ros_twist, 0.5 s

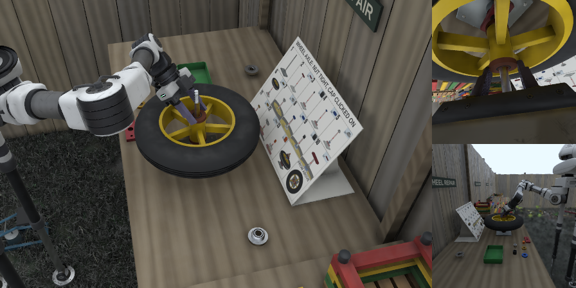R 712 25 972, 51 -39 -77, 61 79 0, 51. Base. Camera 578 -919 1823, 14 69 -71, 98 -19 1

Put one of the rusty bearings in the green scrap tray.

twist: {linear: {x: 0.000, y: 0.000, z: 0.075}, angular: {x: 0.00, y: 0.00, z: 0.00}}
gripper: {position: 0.041}
cmd_vel: {linear: {x: 0.000, y: 0.000}, angular: {z: 0.000}}
